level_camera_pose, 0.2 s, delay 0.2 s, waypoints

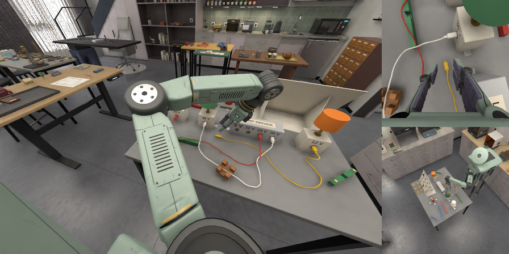R 150 394 441, -36 90 24, 53 -2 85, 35. Base. Camera 483, 0 67 74, 100 0 0
R538599360464590524553498585035 B500500500

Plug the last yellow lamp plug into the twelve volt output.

R534601362462590520547500588035
